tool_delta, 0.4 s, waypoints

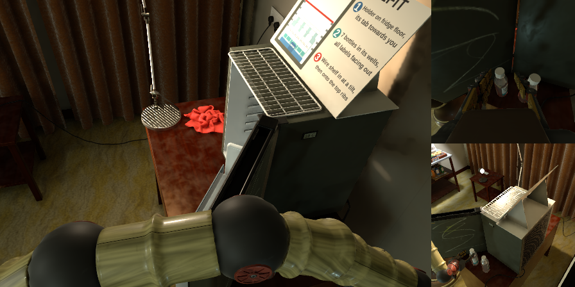R 255 784 457, -52 55 65, 78 0 62, 56. Base. Camera 1780, 3 69 72, 100 -5 0

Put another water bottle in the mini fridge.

R508486559500500500500 B500500500
